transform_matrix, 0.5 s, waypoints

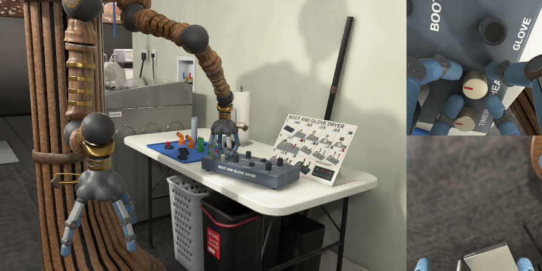R 301 -601 91, 0 0 -100, 42 91 0, 195, tips 0 -110 179, 109 0 179, 0 109 179, -109 0 179. L 512 294 92, 1 1 -100, 45 -89 -1, 49, tips 0 34 179, 34 0 178, 0 -34 179, -34 0 178. Base. Camera 720 -1440 547, -17 96 -20, 98 18 2
right matrix: -0.907 0.421 0.000 0.301 0.421 0.907 0.002 -0.601 0.001 0.002 -1.000 0.091; gripper: 0.195; thumb: 0.000 -0.110 0.179; index: 0.109 0.000 0.179; middle: 0.000 0.109 0.179; ring: -0.109 0.000 0.179
left matrix: 0.894 0.447 0.007 0.512 0.447 -0.894 0.010 0.294 0.011 -0.006 -1.000 0.092; gripper: 0.049; thumb: 0.000 0.034 0.179; index: 0.034 0.000 0.178; middle: 0.000 -0.034 0.179; ring: -0.034 0.000 0.178
base: 0.000 0.000 0.000

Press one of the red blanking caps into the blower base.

left matrix: 0.903 0.431 0.010 0.497 0.430 -0.903 0.012 0.310 0.014 -0.006 -1.000 0.164; gripper: 0.037; thumb: 0.000 0.027 0.176; index: 0.025 0.000 0.175; middle: 0.000 -0.024 0.175; ring: -0.024 0.000 0.175
